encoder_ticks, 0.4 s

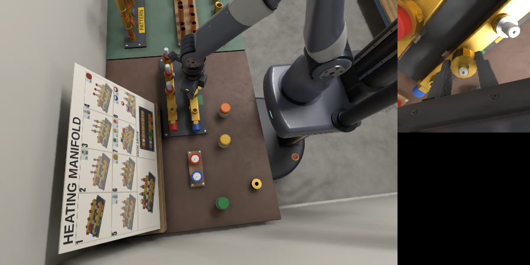R joints 4 38 100 1 42 23, 460 -26 84, -1 1 -100, -46 -89 0, 34. Torso joints 519. Base. Camera 507 369 801, -6 -31 -95, -99 12 3
2095,2483,3187,2057,2527,2308,34,519,0,0,2048

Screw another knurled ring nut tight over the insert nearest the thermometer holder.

2092,2484,3186,2050,2528,2886,26,519,0,0,2048
